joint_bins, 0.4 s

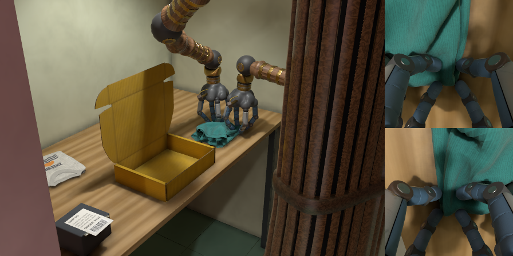R joints 24 -1 -43 94 0 -89 36, 528 -85 25, 6 4 -100, 95 -30 5, 39, tips 0 -29 178, 29 0 178, 0 30 178, -29 0 178. L joints 12 56 -106 62 69 -63 -48, 636 -28 24, -7 -3 -100, 29 95 -5, 40, tips 0 30 178, 30 0 178, 0 -30 178, -28 0 178. Torso joints 595. Base. Camera -875 864 829, 80 -41 -43, -46 -89 -1

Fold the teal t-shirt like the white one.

128 128 128 127 128 129 128 20 128 131 127 124 128 127 128 124 126 132 128 127 128 128 128 128 128 128 128 16 128 124 127 124 128 126 128 132 127 132 128 127 128 128 128 128
